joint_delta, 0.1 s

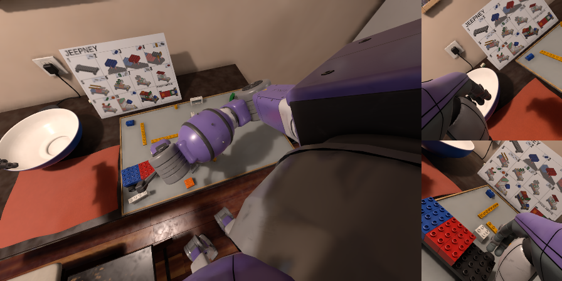R joints 69 32 -89 128 9 -99 96, 368 -41 90, 1 2 -100, 99 -12 1, 51, tips 15 13 124, 23 78 125, 6 81 125, -10 40 66. L joints 99 74 -84 102 86 -46 -2, 515 308 222, 0 0 -100, -87 50 0, 96, tips 15 12 123, 21 -106 124, 4 -106 125, -13 -107 122. Torso joints 461. Base. Head -41 61. Camera 122 -43 580, 37 -32 -87, -66 -75 0

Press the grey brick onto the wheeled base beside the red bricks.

R498619457581469590455496t500503500i500499500m500496500r500500500 L501500500500499499501500 B500500500
